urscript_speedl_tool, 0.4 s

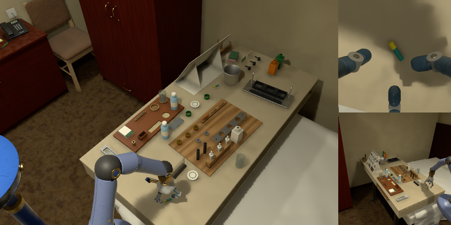R -80 1396 696, -1 100 0, 71 0 70, 54, tips 0 -44 146, 27 16 134, -26 15 133. Base. Camera 2332, -4 74 67, 100 5 0

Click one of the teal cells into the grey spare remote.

speedl(in_tool([0.000, 0.000, 0.000, 0.00, 0.00, 0.00]), a=5)
rq_move(199)
set_thumb([0.000, 0.033, -0.020])
set_index([-0.011, -0.006, -0.001])
set_middle([0.007, -0.006, 0.001])
set_base([0.000, 0.000, 0.000])
